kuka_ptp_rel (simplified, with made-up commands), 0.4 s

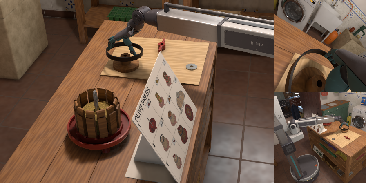R joints 22 86 262 4 -51 -7, 840 -287 91, -4 1 -100, 96 -28 -4, 93, tips 16 -21 115, 22 122 106, 4 125 108, -11 124 107, -31 120 82. Torso joints 712. Base. Camera 286 1400 1137, 23 -78 -58, -97 -25 -5

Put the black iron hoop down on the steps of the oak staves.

PTP_REL {A1 -5.56, A2 3.90, A3 -30.8, A4 -3.98, A5 -3.71, A6 7.04}
SET_thumb({thumb_x 0.9, thumb_y -3.0, thumb_z -3.5})
SET_index({index_x -0.1, index_y 2.0, index_z -2.0})
SET_middle({middle_x 0.0, middle_y 2.1, middle_z 0.1})
SET_ring({ring_x -1.0, ring_y 2.8, ring_z -2.5})
